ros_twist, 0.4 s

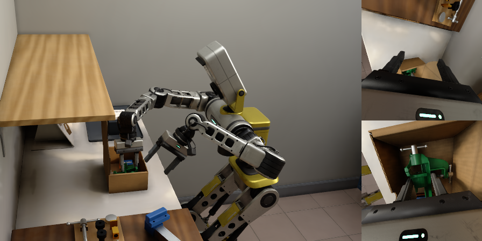R 512 82 855, -1 17 -99, 100 5 0, 47. L 453 310 999, 62 -3 -79, 79 -2 62, 85. Base. Camera 784 1537 1779, -28 -86 -43, -96 28 7

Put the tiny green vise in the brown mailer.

right_twist: {linear: {x: 0.000, y: 0.000, z: -0.041}, angular: {x: 0.00, y: 0.00, z: 0.00}}
right_gripper: {position: 0.039}
left_twist: {linear: {x: 0.000, y: 0.000, z: 0.000}, angular: {x: 0.00, y: 0.00, z: 0.00}}
left_gripper: {position: 0.085}
cmd_vel: {linear: {x: 0.000, y: 0.000}, angular: {z: 0.000}}
